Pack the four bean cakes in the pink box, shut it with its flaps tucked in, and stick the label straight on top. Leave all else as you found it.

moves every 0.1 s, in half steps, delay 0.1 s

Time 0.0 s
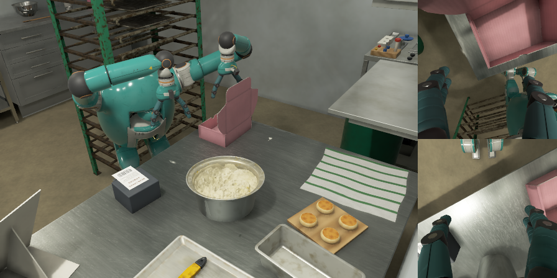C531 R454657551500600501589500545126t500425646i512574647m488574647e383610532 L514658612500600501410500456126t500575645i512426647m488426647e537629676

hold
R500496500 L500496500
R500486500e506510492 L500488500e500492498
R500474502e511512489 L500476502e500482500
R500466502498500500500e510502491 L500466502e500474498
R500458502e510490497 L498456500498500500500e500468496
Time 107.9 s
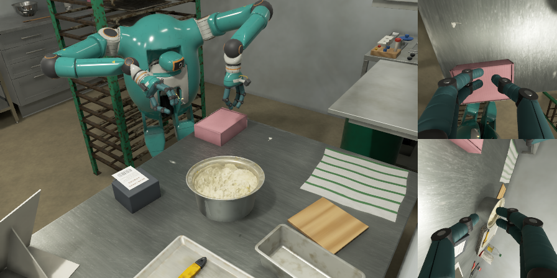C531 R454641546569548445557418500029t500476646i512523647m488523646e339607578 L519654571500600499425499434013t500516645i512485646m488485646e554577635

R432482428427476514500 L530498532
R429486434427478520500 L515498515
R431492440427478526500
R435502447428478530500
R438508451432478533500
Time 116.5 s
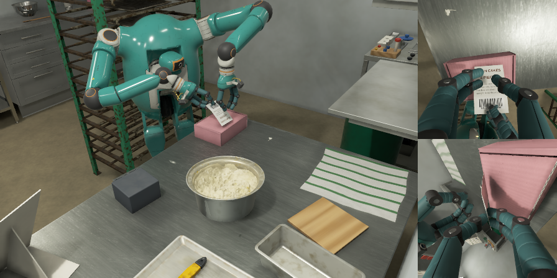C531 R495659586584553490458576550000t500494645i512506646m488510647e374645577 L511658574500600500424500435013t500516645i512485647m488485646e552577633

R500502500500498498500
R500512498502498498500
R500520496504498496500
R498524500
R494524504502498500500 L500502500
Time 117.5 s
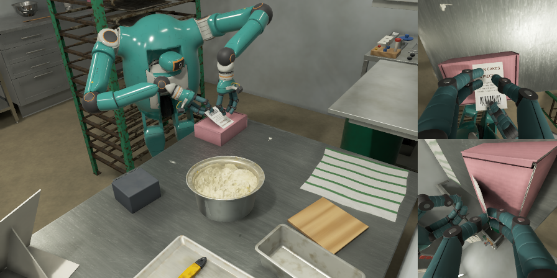C531 R493668587585552493458575551000t500494645i512506646m488510647e370650581 L510665575500600500424500435013t500516645i512485647m488485646e552580631

R496520504e494506506 L494540506e495512490
R498512502e496504504 L494538504e497516490
L494538506e497516490
R500502500 L496532504
L498524502
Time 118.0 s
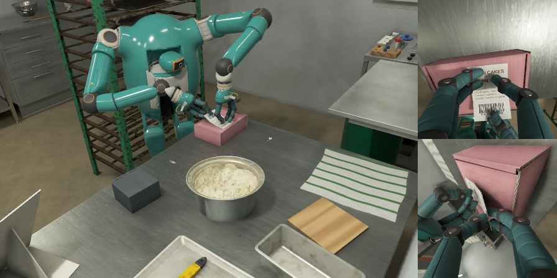C531 R492672588585552493458576551000t500494645i512506646m488510647e369652582 L508676577500600500424500435013t500516645i512485647m488485646e551584629

L500516500
hold
hold
hold
Lt500502501
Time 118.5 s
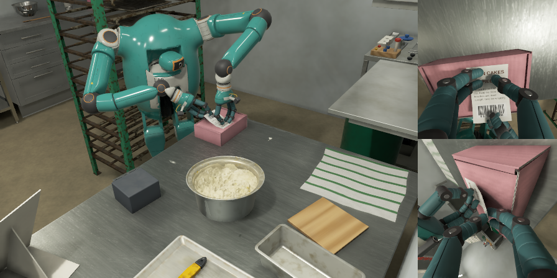C531 R492672588585552493458575551000t500493645i512506646m488510647e369652582 L508676577500600499424500435013t500515645i512485646m488485646e551584628

Li500500501
Lm500501501
hold
Li500500502
hold
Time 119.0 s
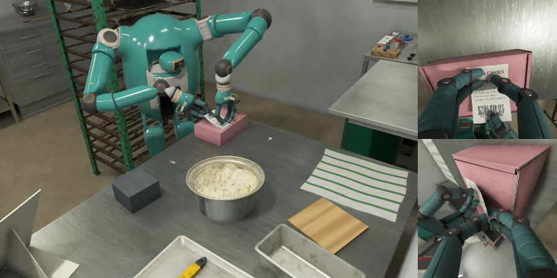C531 R492672588585552493458576550000t500493645i512505646m488510647e369652582 L508676577500600499424500435013t500515645i512485646m488485646e551584628

Rt500503499i500498499 Lt500502501i500499502
R500498498t500501500i500499500m500499500 L502512500t500502501
R502496498t500499500i500501500m500501500 L500510500
R502494496t500498500i500502500m500503500 L500508500t500502501
R502494494t500497500i500504500m500504500
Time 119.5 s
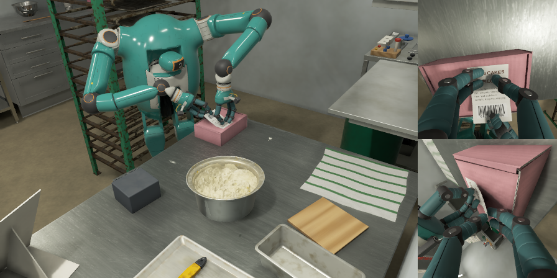C531 R492671588585552493458576550000t500492645i512506646m488511647e369652582 L508676577501600500424500435013t500516646i512486647m488485647e551584628

R502496494t500496500i500505500m500505500 Li500498501
R502496494t500489500i500511500m500511500
R502496496m500511499 Li500497501
R502496496m500510499 Lm500499500
R494496504
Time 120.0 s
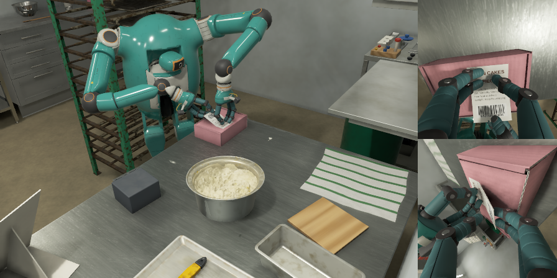C531 R493670587585552493458576550020t500482645i512517646m488522647e369651581 L508676577500600500424500435013t500516646i512486647m488485647e551584628

R485494511 Lt500502500
R481492519t500499500
R479490521m500501499
R477486521 Lt500501500i500496501
R477484523m500499500 Li500496501
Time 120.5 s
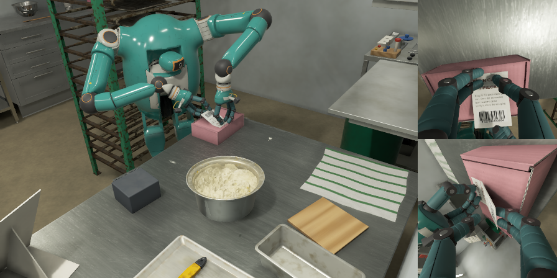C531 R489668589585552492458576550025t500480645i512519646m488525646e367651582 L508676577500600500424500435014t500517645i512486646m488486646e551584628

R477484519m500496500
R483486515m500494501 Lt500500501i500496502m500498501
R492490508
hold
R500500500
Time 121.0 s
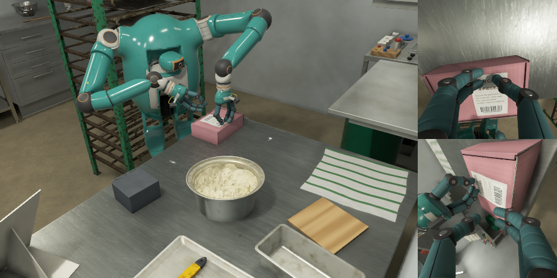C531 R484664593585552493458576550022t500480645i512519646m488520647e363651583 L508676577500600499424499435014t500517646i512485647m488485647e551584628

hold
R498500498t500496500i500504500m500504500 L504508502t500499500
R484494493t500491500i500509500m500509500e480484495 L495498510502498500500t500499500m500498501
R468486490 L483488517
R453478488 L469484524m500499500
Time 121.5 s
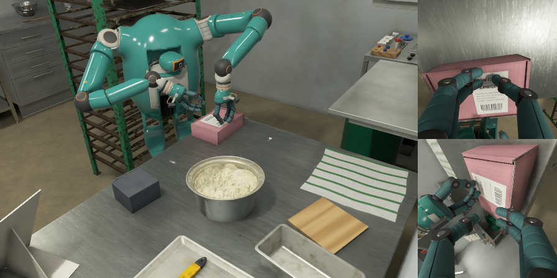C531 R482663592585552493458576550032t500474646i512524646m488524647e361650582 L507675578500600500425500434015t500516646i512483648m488484647e551584628

R441476485 L462490530i500501499m500501499
R437474483 L462502530i500503499
R439474483e430448506 L469510524
R439474481e429442508 L481518513i500502499
R441474481e433444515 L492520506
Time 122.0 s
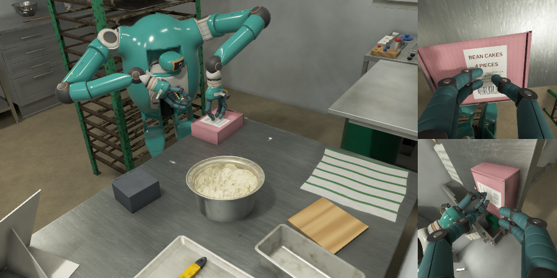C531 R466656588585552493458576550040t500471645i512528646m488528647e344639583 L498675585500600500425500434013t500516646i512484647m488485646e550582628

R451480485e445452517 L498516504
R464484490 Lt500501500
R480492495
hold
Li500500501
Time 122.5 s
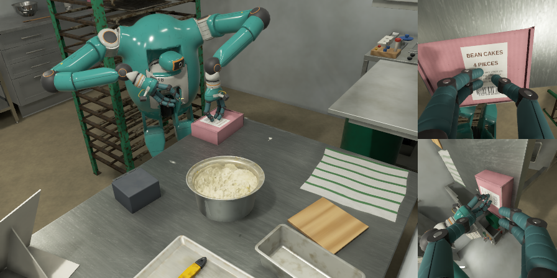C531 R455652585585552493458576550040t500471645i512528646m488528647e331628587 L498676585500600499425500434013t500516645i512485646m488485646e549583627

L500506502t500501500
L500494502
L496482506
L483482513
L469494524
L469506524
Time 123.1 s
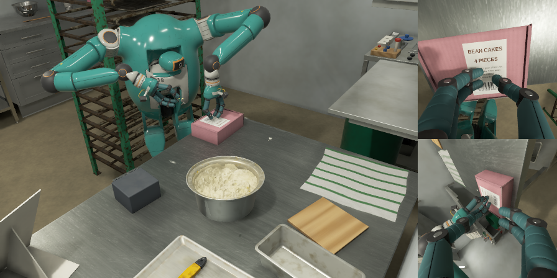C531 R456652585585552493458576550040t500471645i512528646m488528647e331628587 L496674587500600500425500434014t500516645i512485647m488485646e549581627

L477512517
L488518509
L496520504
hold
L500508500
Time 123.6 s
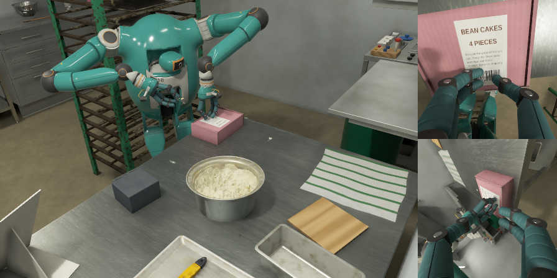C531 R456652585585552493458576550040t500471645i512528646m488528647e331628587 L491676591500600500425500434014t500517645i512485646m488485646e547582625

hold
L500508500t500499500
R500500498
L500506500t500505500i500494500m500495500
L500490500t500515500i500484500m500487500
L502468500t500517500i500482500m500487500e503476510
L506440500t500510500i500489500e507462522
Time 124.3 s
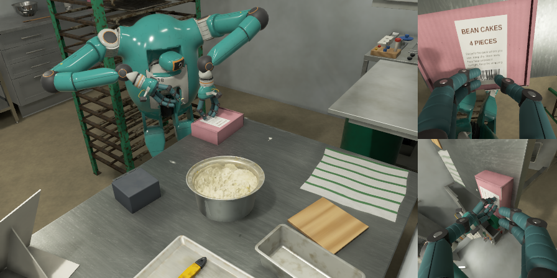C531 R456652585585552493458576550040t500471645i512528646m488528647e331628587 L491675591500600500425500434029t500525645i512477646m488478646e547582625

L512428505t500502500i500498500e512460533
L530426510m500499500
L551434515t500498500
L563440517
L565448519
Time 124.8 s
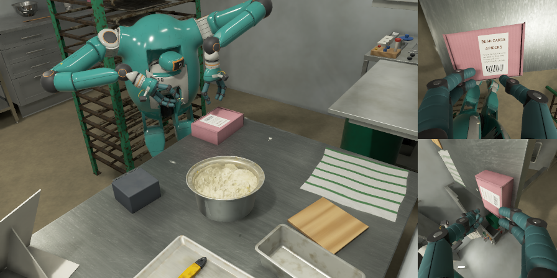C531 R455652585585552493458576550040t500471645i512528646m488528647e331628587 L499656593500600500425500434040t500530645i512471646m488472646e552572636

L555458517
L539470512
L520486505
L506496500
hold
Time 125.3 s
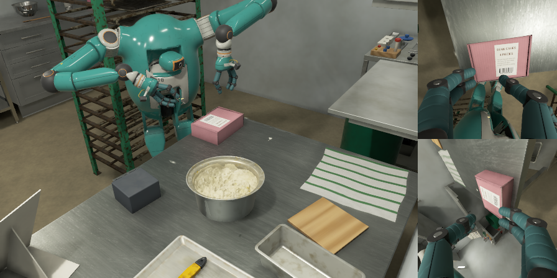C531 R456652585585552493458576550040t500471645i512528646m488528647e331628587 L510647596500600500425500434040t500529645i512471646m488472646e559570649

L500500500500498500500
hold
hold
hold
hold
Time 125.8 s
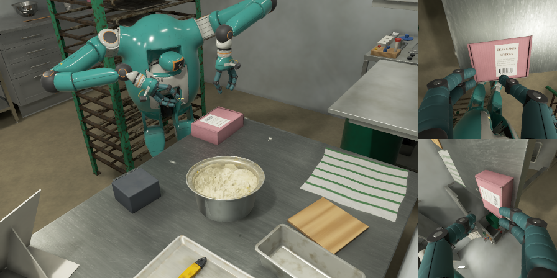C531 R456652585585552493458576550040t500471645i512528646m488528647e331628587 L510647596500600500425500434040t500529645i512472646m488472646e560570649

hold
hold
hold
hold
hold
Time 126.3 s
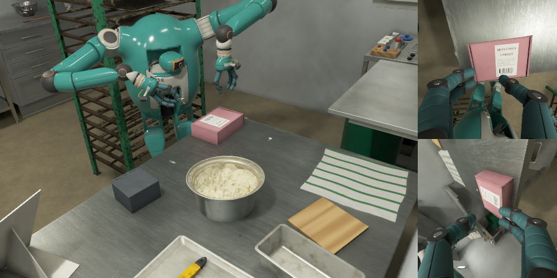C531 R456652585585552493458576550040t500471645i512528646m488528647e331628587 L510647596500600500425500434040t500529645i512472646m488472646e560570649

done
